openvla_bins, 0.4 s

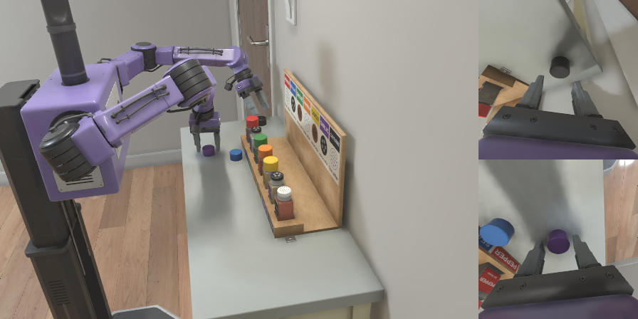R -103 -43 1430, 7 77 63, -100 5 5, 54. L 79 -188 1607, 45 89 10, 66 -40 64, 54. Base. Camera 660, -7 -88 -47

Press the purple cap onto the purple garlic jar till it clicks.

128 130 129 128 128 128 147 128 128 128 128 128 128 146 128 128 128
